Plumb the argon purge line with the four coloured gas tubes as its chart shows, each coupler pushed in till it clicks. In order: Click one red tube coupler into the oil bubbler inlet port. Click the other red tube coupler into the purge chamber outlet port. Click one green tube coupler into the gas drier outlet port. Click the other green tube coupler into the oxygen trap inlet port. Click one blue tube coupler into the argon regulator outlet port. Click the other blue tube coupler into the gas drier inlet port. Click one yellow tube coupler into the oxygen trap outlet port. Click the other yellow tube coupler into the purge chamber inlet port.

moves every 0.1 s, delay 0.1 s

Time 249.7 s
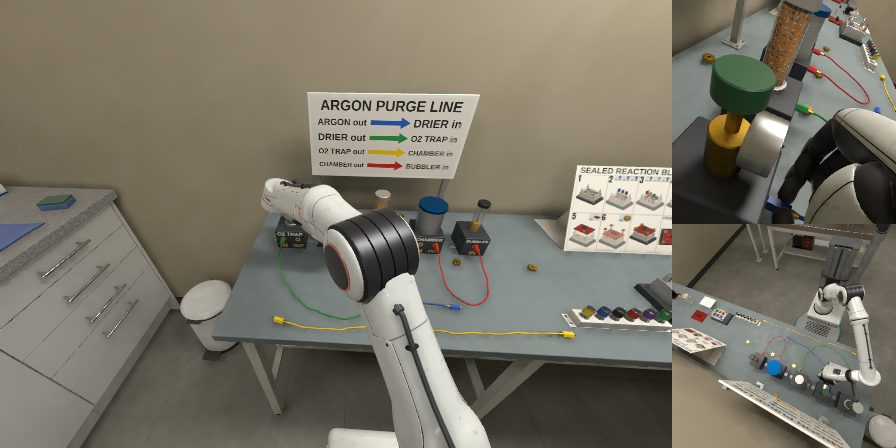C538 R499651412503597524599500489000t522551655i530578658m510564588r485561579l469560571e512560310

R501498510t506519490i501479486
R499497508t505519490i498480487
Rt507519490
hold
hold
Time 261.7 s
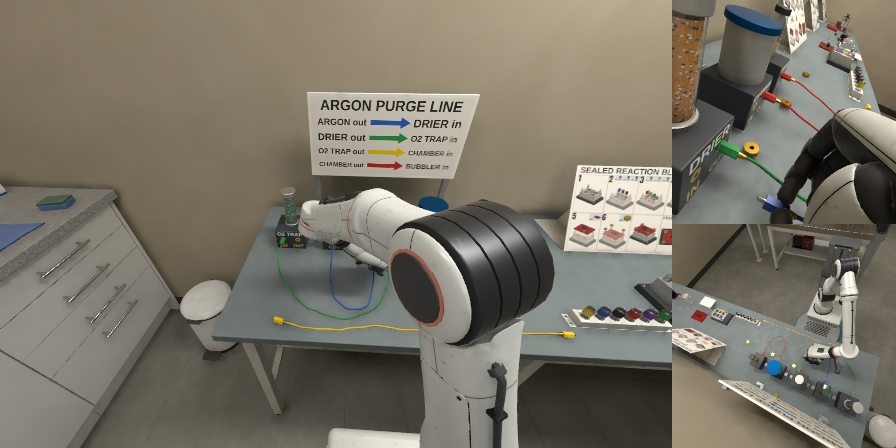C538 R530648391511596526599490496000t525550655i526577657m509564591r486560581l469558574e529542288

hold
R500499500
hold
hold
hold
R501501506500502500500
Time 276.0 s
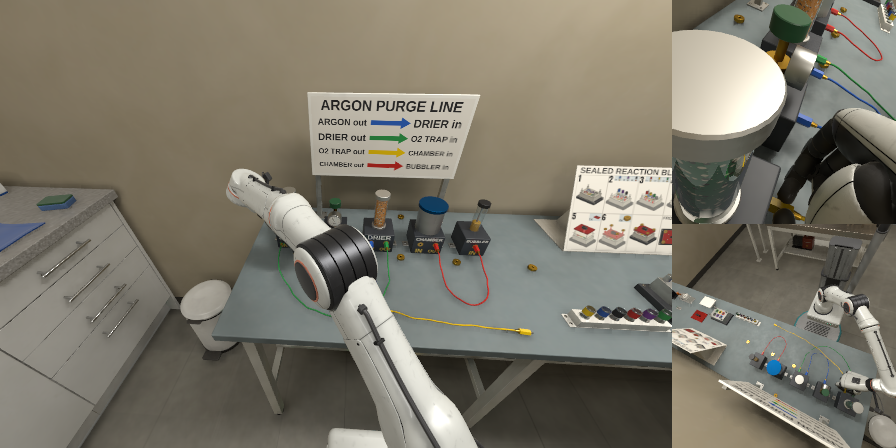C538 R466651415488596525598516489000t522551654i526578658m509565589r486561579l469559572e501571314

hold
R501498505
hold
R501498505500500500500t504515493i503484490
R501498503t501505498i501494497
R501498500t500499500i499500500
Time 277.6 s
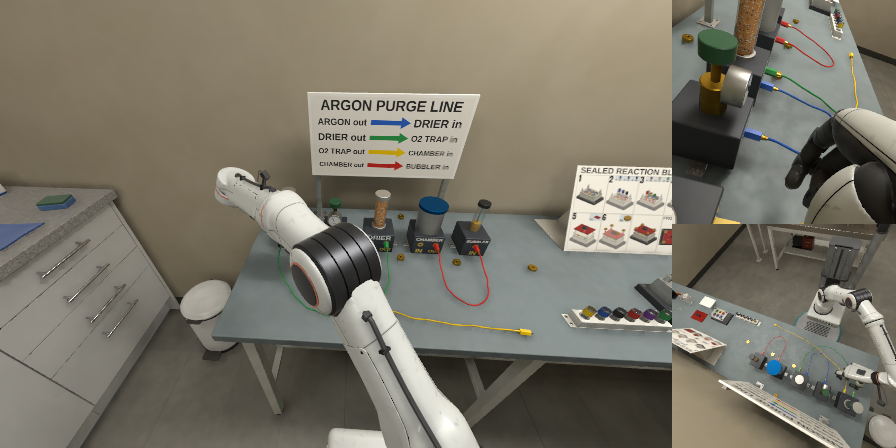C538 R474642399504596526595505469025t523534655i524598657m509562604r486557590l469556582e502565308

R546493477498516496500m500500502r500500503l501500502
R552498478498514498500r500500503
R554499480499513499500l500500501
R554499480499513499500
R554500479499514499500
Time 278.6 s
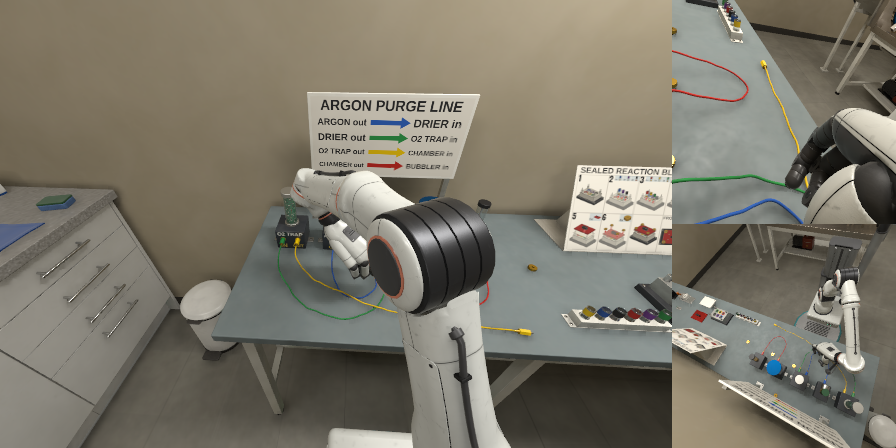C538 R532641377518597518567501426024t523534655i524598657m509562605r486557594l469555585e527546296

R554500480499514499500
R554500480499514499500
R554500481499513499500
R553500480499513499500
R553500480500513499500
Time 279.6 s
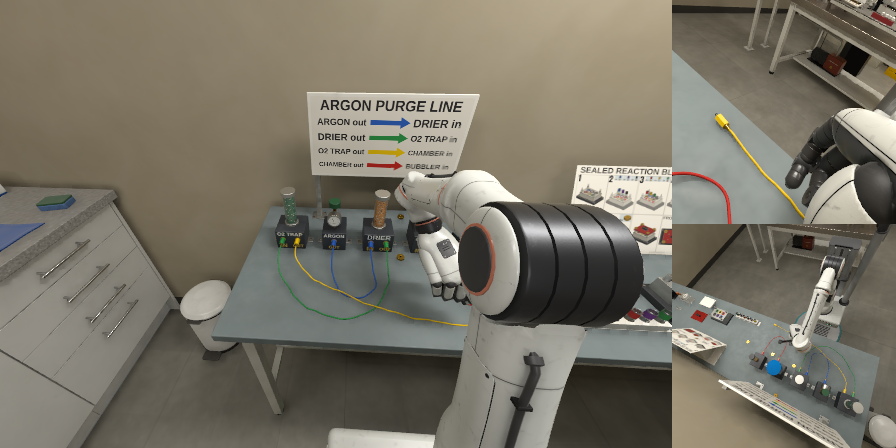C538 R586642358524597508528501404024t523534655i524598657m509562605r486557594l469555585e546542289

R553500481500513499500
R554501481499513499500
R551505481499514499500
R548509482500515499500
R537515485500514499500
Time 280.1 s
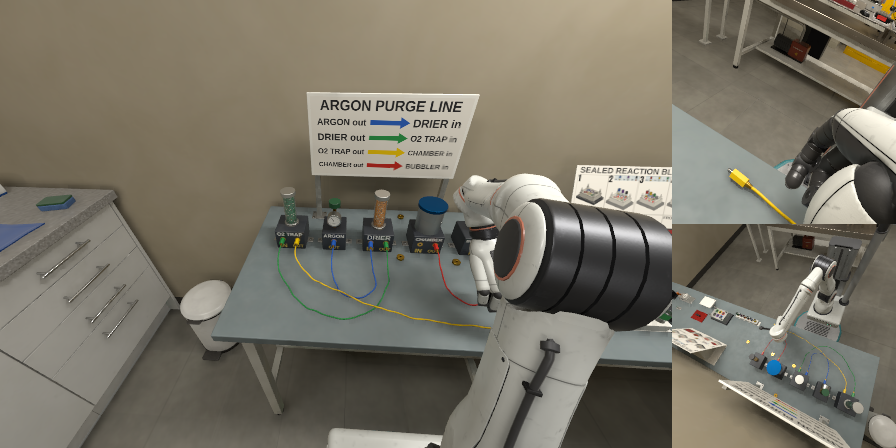C538 R613644349524597502503501400024t523534655i524598657m509562605r486557594l469555585e556544292

R527517489499512498500
R517515493500509498500
R510511495500506499500
R504505497
hold
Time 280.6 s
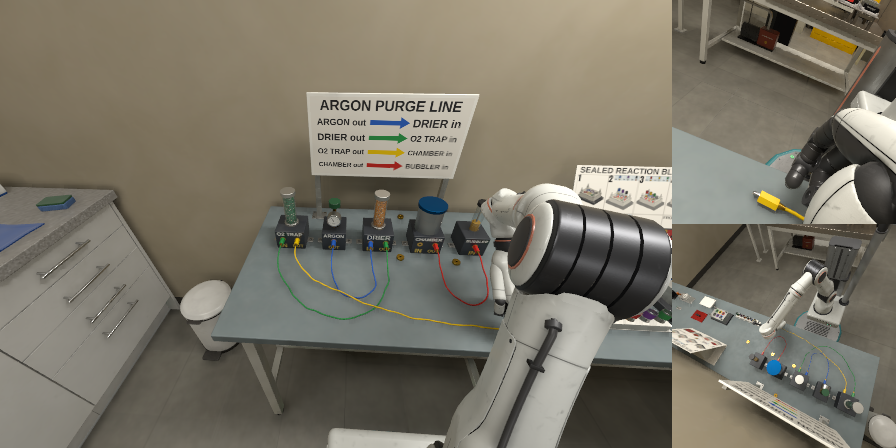C538 R623652345525597497488500401024t523534655i524598657m509562605r486557594l469555585e563548297

hold
R500500499
hold
R500502496t501506500i501495500
R501505491
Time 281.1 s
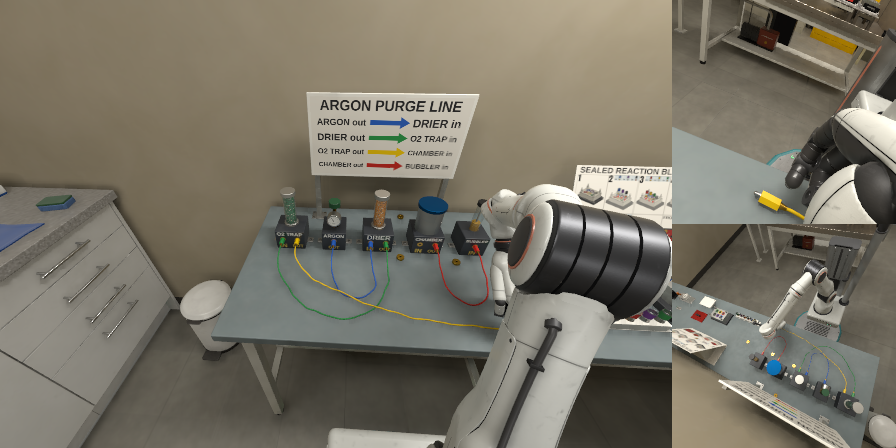C538 R623652344526597497488500401020t524537655i524596657m509562605r486557594l469555585e563548297

R502510488500499500500i501495500
R501513487500498500500i500495500
R500514490t500501500i500495500
R500512494t500502500i500495500
R500510497t500503500i501494500
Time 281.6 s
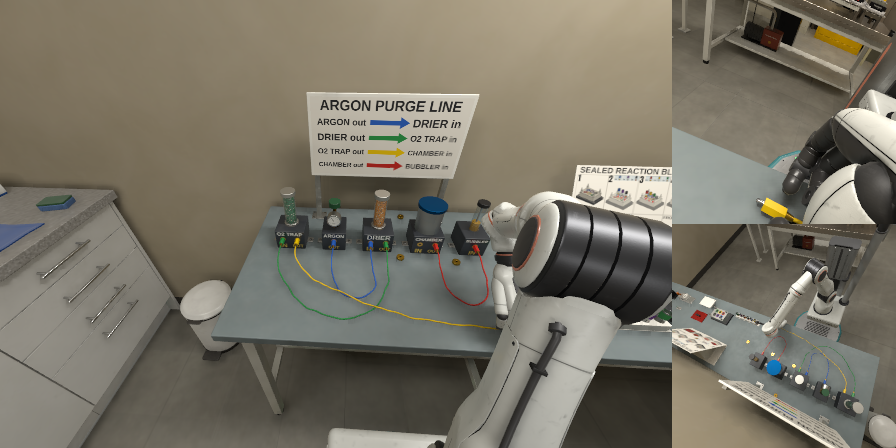C538 R624659340526597498490500401013t524541655i525590657m509562605r486557594l469555585e563547296

R500508498t500503500i501494500
R500505499t500504500i501494499
Ri500494499
Rt500504500i500495500
Rt500504500i500495500
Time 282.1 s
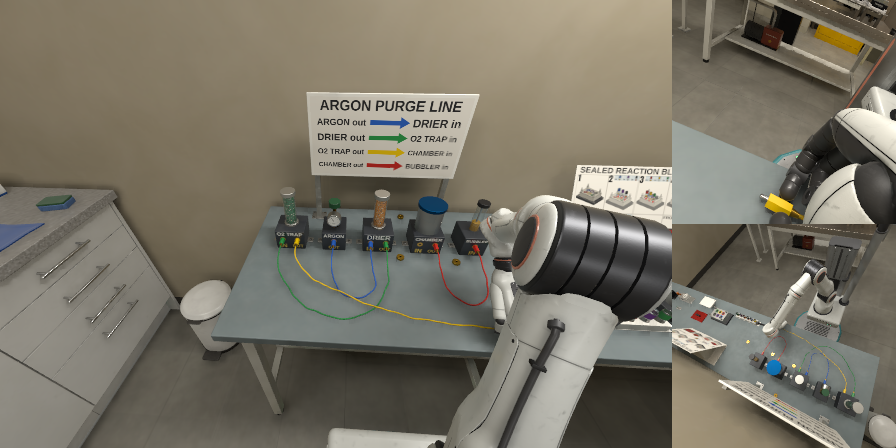C538 R624661339526597498490500401003t524546655i526581657m509562605r486557594l469555585e564548297

Rt500504500i501495500
Rt500500499i500499499
Rt501503498i501496497m500500499r500501499l501501499
Rm500500497r500501497l501501498
Rt500504499i500496499l500501497
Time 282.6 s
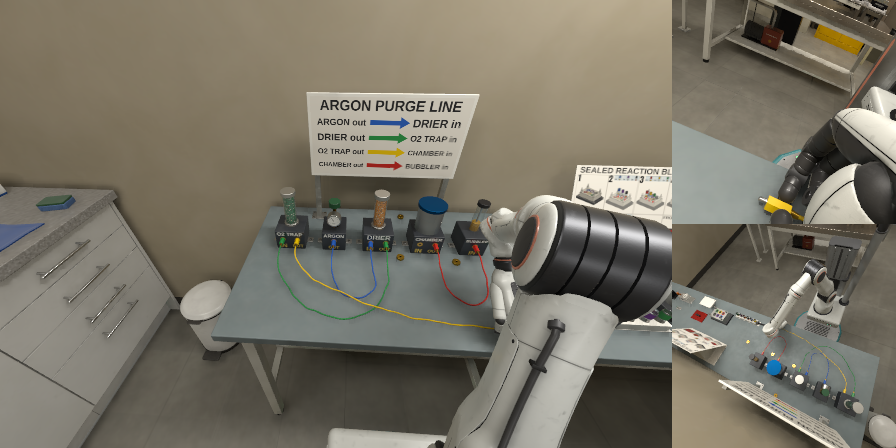C538 R624661339526597498490500401000t525549654i527578656m509562603r486558592l470556583e564548297

Rt500504499m500500497r500500497
Ri500497499l500500498
Rt501505498i501495498m500500498r500500498
Rt501506498m500500498l501500498
R499497499500499500500t500507498i501494498m500500498r499501498
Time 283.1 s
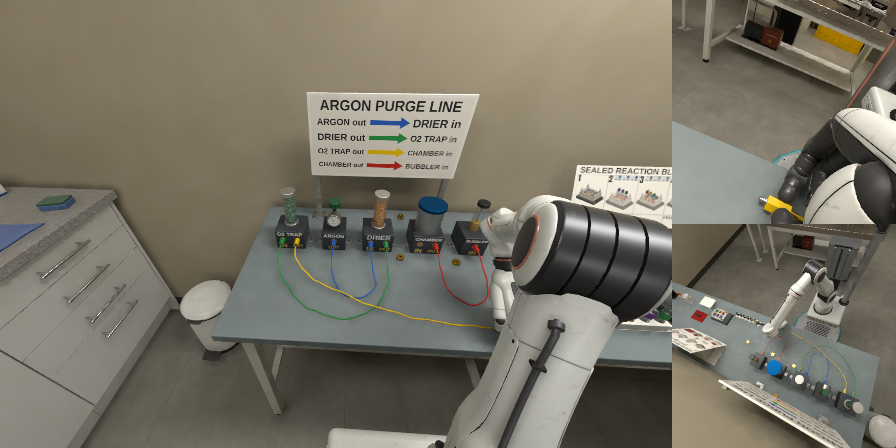C538 R624661339526597498490500400000t525550654i526577656m509562600r486557589l470556580e564548297

R499493499
R499488500500497500500t500508497i501492496m500500498r500501498l500500499
R497484502500493500500t501509496i502491495
R495482504500489500500
R493483505500486500500t501511496i502490495m500501498r500501499l501501499
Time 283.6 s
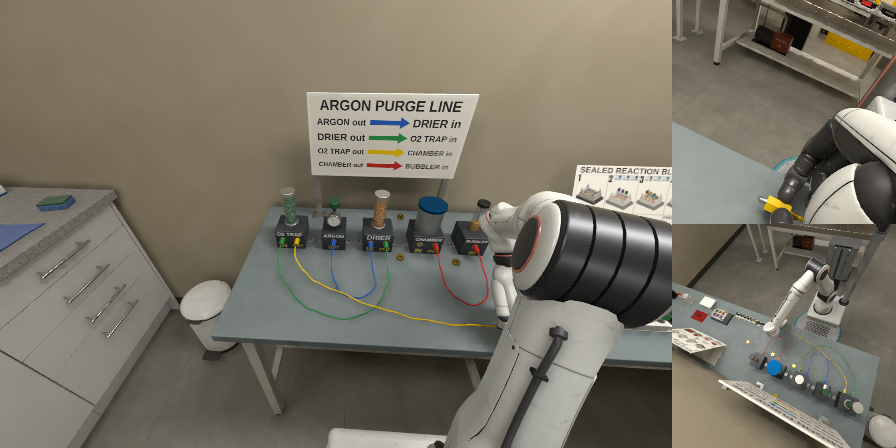C538 R622654341525597501503500400000t525550655i527577657m509562597r486558587l470556579e560545293

R490485508500484500500t501511495r499501498l501501498
R485488512499482499500t501512495i502489494
R482491515499481499500t501512494i502488493m500500499l500500499
R480494517499481499500t501513494r500500499
R479496518499482500500
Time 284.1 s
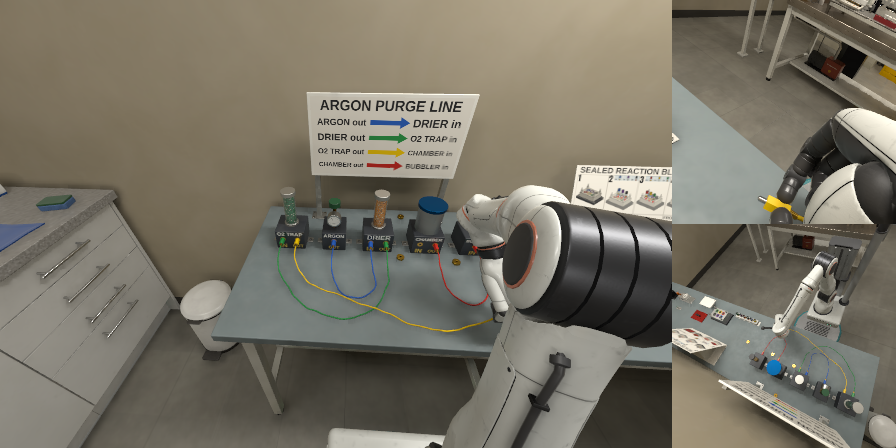C538 R613649349525597508537498407000t524550655i526577657m509563595r486559585l469557577e553541286

R479497519499482500500t502514493i503486492m500500499l501500499
R478497519499481499500
R478497520499481499500t501515493m500500498r500501499
R478497520499481500500i501485491r500501498l500501499
R478497519500481500500t502516492
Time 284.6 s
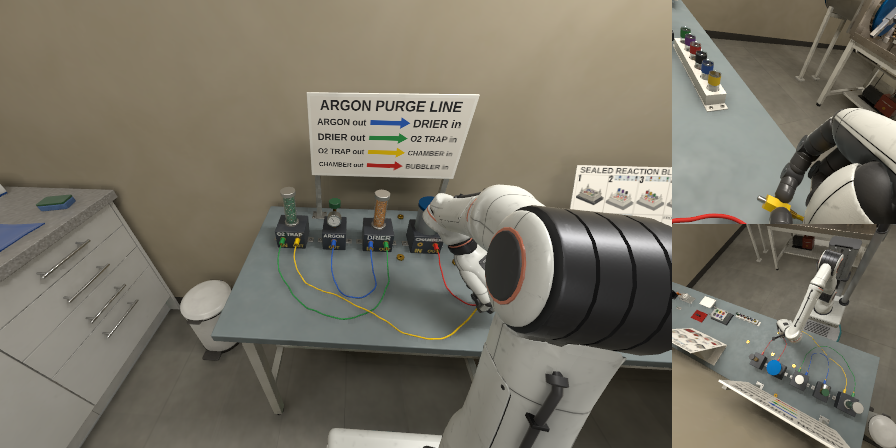C538 R602648359523597513564495423000t525550655i530577657m509563593r486559583l469558576e547540284

R478497519500481499500t502517491i499484490m500500499l500501499
R478496519500481499500
R478497520500481500500t503518490i498484489m500501498r500501499l501500499
R479497520500481500500
R479498520500481499500t504519490i502482489r499501498
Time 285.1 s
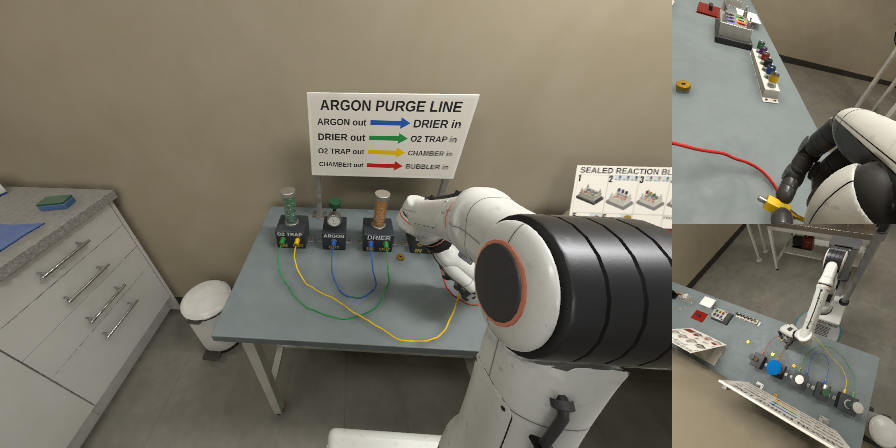C538 R590647371519596519587493451000t524550655i526577657m509564591r486560582l469559574e543539280

R479499519500481499500
R478500519500481499500t504520489i504481488m500500499l500500499
R479501520501482499500
R481502518501483499500
R483502515501485500500
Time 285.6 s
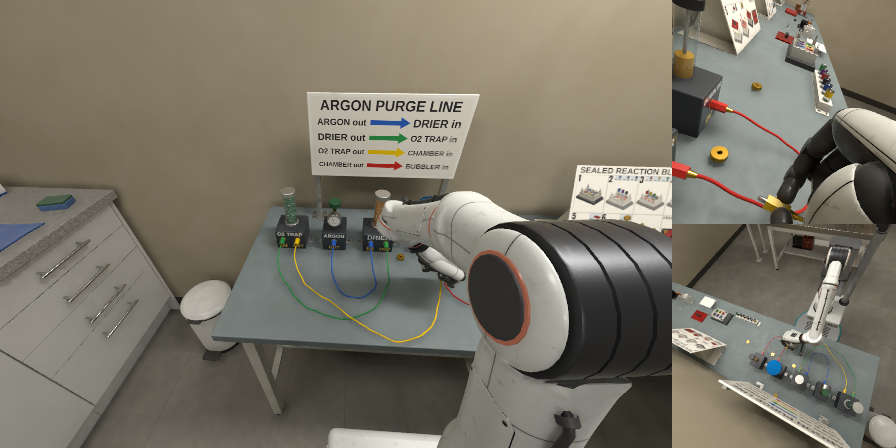C538 R578647382514596524598490483000t525550655i527577657m509564590r485561581l469559573e541538278

R487502512501489500500
R491502508501493500500
R495501505500496500500t503519490i503482489m500500499r500501498l500501499
Rt503518491i503484490
R500499500501499501500t502513494i501488493m500501498r500501498l500501498
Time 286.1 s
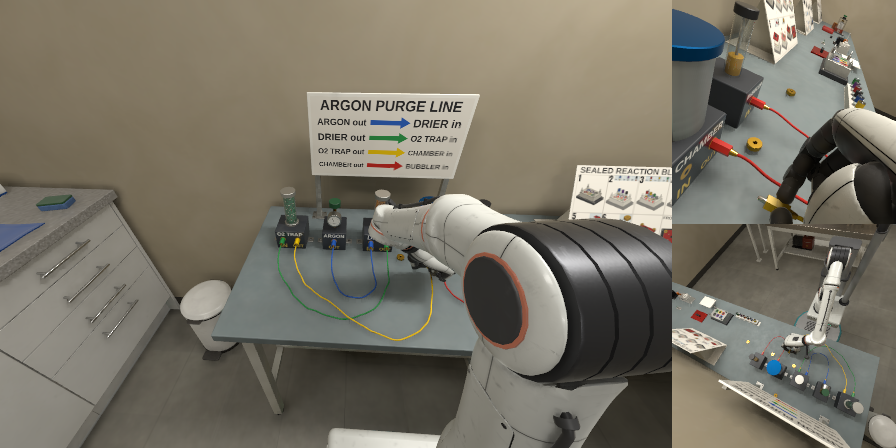C538 R573648386512596525599489496000t525550655i527577658m509564589r485561579l468560572e541538278

Rt502510495i501491495
Rl501500500
R501499499
hold
R501500504
R501502512500502500500
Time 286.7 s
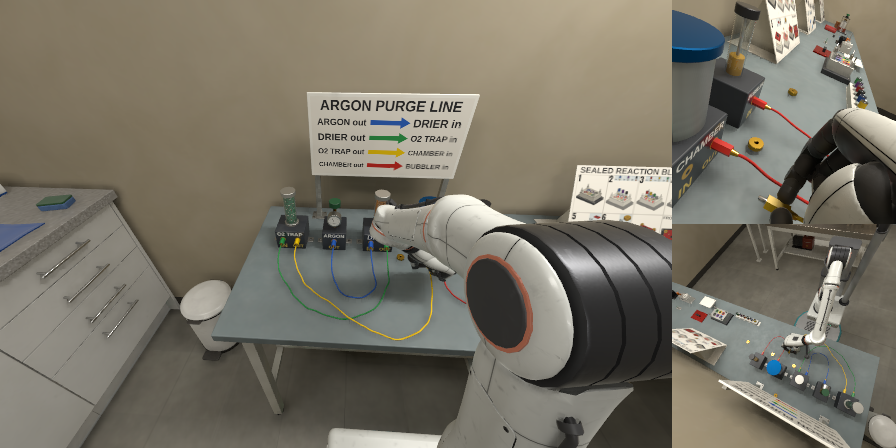C538 R573648387511596526599490496000t525550655i526577658m509565588r486562578l468560572e541538278

R501504521499503500500
R500505527499504500500t502511494i502490494m500499501r500500501
R501505528500503500500t503514494i503488493
R501504525500502500500t503516493i503486492
R501502520t503517491i503484490
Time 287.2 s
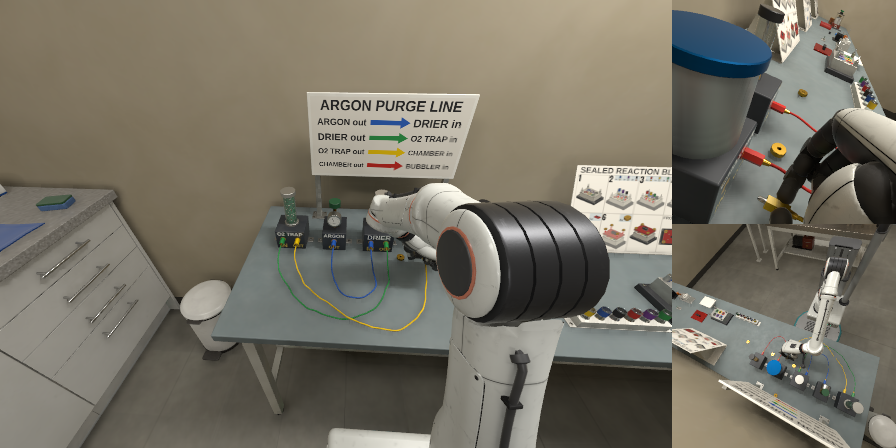C538 R573651401512596524599490490000t525550655i527577658m509564589r486561579l468560572e540543293

R501500514501501500500t503519490i502482489
R501500509t504521489i504480488
R501499507t503519490i504482489
R500498506t502515492i502486491m500501499r500501499
R500498505t502511495i502490495m500501498r500501498l500500499
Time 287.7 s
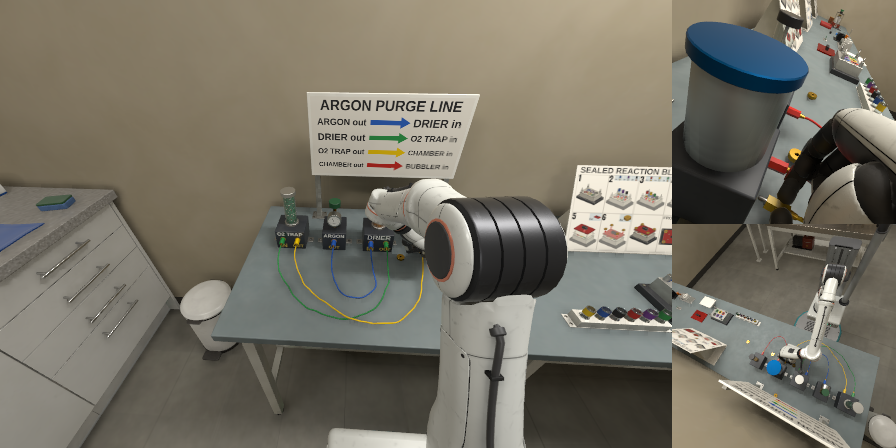C538 R573651406512596524599490490000t525550655i526577658m509564589r486562579l468560572e539546298

R500498505t502510495m500500499r500500499
R501498506t502511495i502489494m500500501l501500500
R501499507t503513493i503487492
R501499508t504515492i503486491m500500501r499500501
R501499509t504517492i503484490
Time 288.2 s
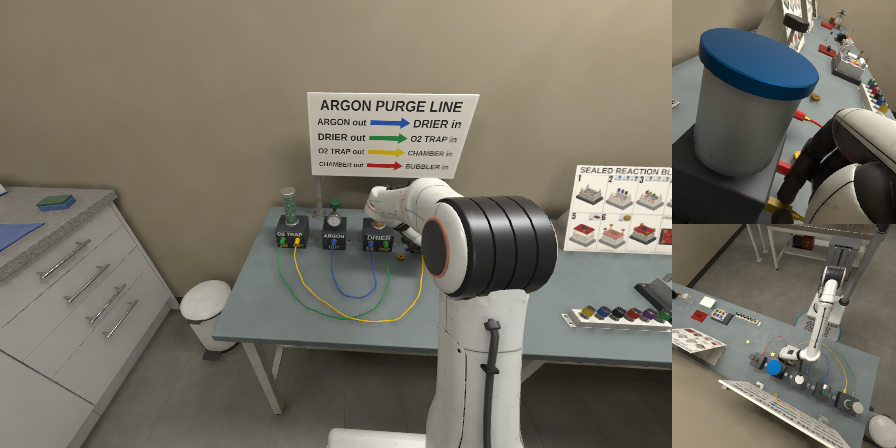C538 R573651408512596524599490489000t523550655i527577658m509564589r486561579l469560571e539547300

R501499510t505519491i503482489
R501498508t505521489i502480486
R500498507t505520490
hold
hold
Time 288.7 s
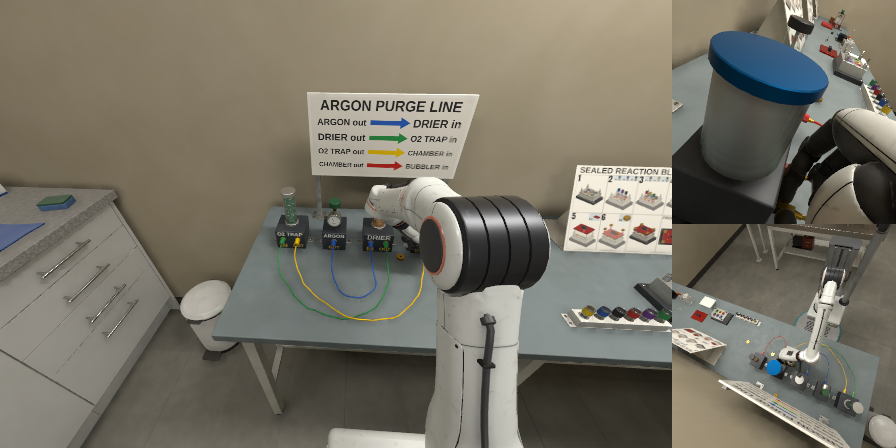C538 R574651410513596524599490489000t520551654i528577658m509564589r485561579l469560572e539548302

R500498502t505515493i502484491
R500498500t502505498i501494497
Rt500499500i499500500l500500501
R500498500t499499500i499501500l500500501
R499498496t500498500i500502500l500500499
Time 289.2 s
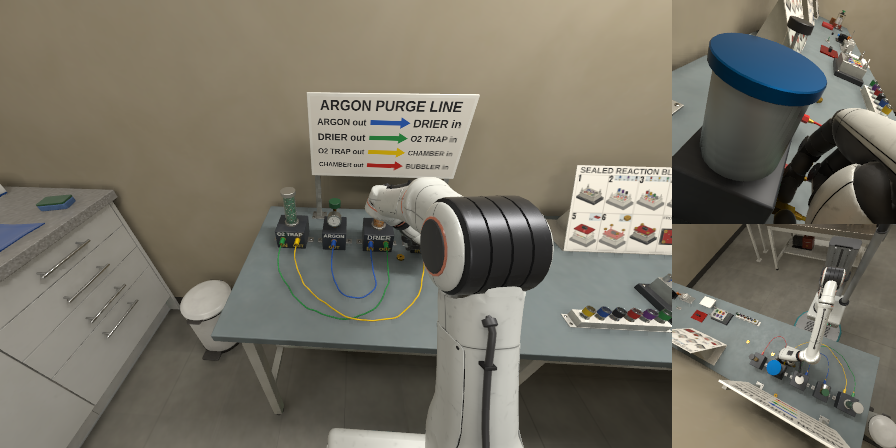C538 R574651410512596525599490490000t520550655i527579658m509564589r485561579l468560572e539547301

R499497489t500497500i500503500l501500499
R499492482t501494500i499507499m500499503r500499502l501499501
R499486476500499501500t502490500i498513499m500499508r500500505l501499504
R499479471500499502500t502487500i497515498m500499508r500499506l501499506
R499473468500499503500t501489501i497512499m499500509r501495507l501498505
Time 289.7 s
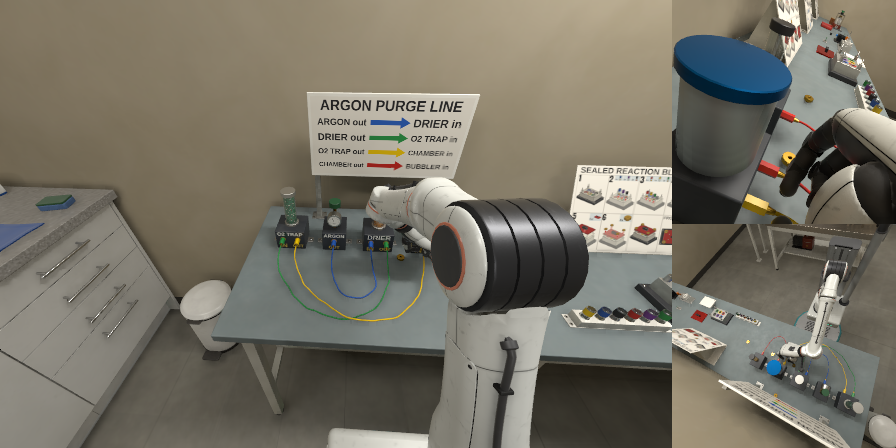C538 R573645400511596525599491491018t522539655i526593657m509563596r485561584l469559576e540542290

R499469466500498504500t501495500m499499508r501497508l502496505
R499468465500498504500t501500500m500499506r500499506l501497505
R499469465500498504500m500499504r500500503l501499505
R499471469499499503500r500500502
R499475474499499503500m500500501
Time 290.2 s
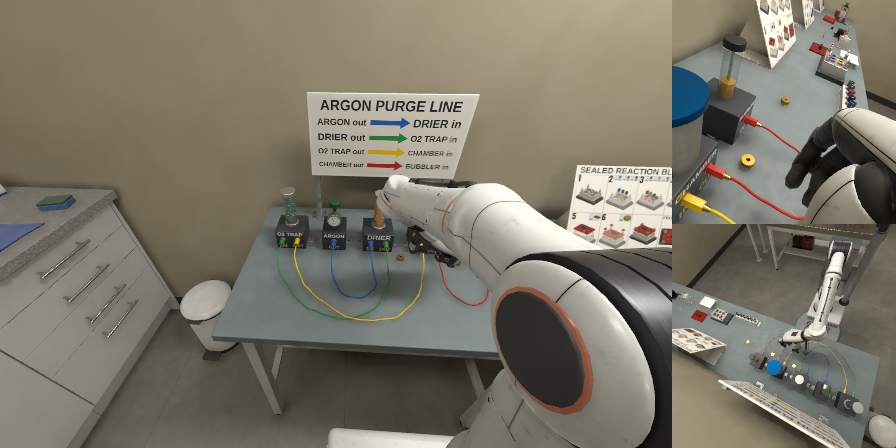C538 R572629382504596527600497494024t523534655i524599656m509562605r486557593l470555584e542536265

R500481479l500500501
R500487486499499502500
R500492491
R500496495
hold
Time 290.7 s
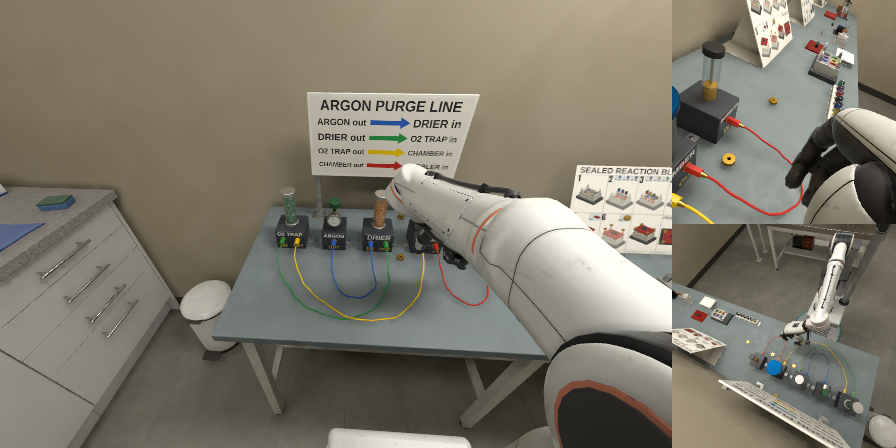C538 R571623375501597526600500496024t523535655i524599656m509562605r486557593l470555584e543536255

hold
hold
R501499500
hold
hold
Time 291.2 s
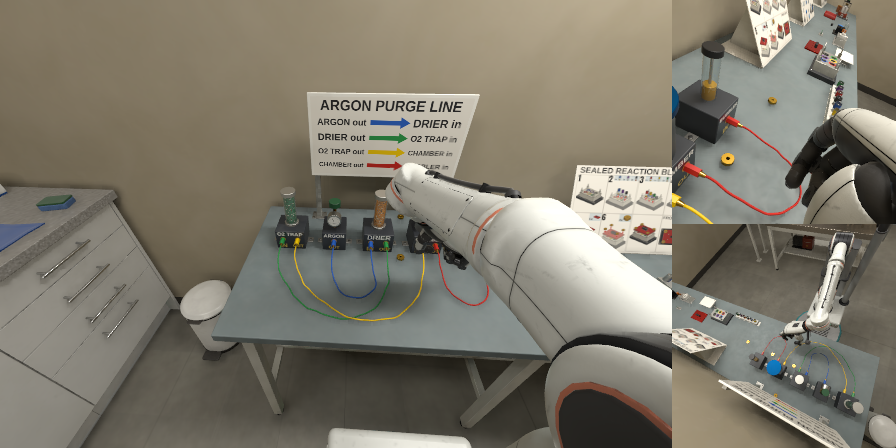C538 R572623375501597526600500496024t523535655i524599656m509562605r486557593l470555584e543536256

hold
hold
hold
hold
hold
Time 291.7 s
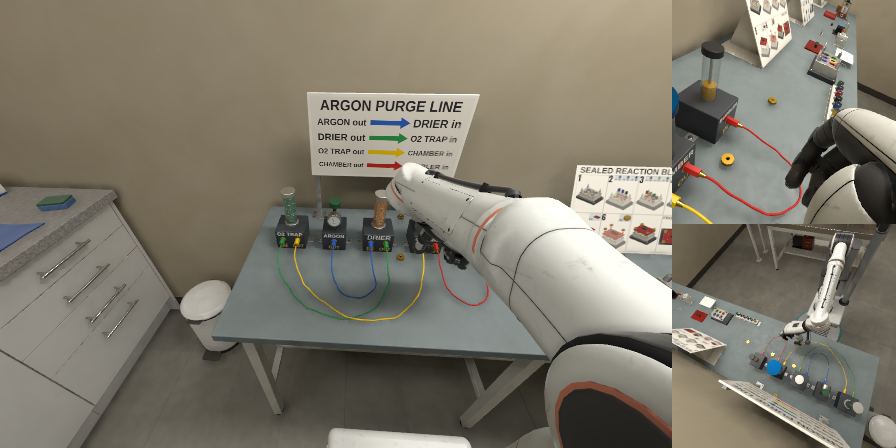C538 R572623375501597526600500496024t523535655i524599656m509562605r486557593l470555584e543536256

done
